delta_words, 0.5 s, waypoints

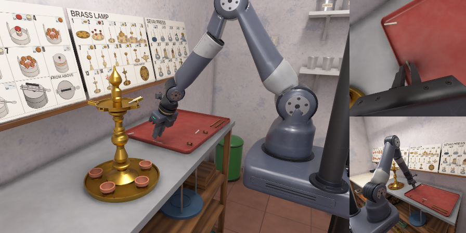R -72 383 928, -32 90 28, 67 0 74, 16. Base. Camera 427, 0 31 95, 100 0 0

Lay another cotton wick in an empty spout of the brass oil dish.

R left 12 down 26 away 13 cw 3
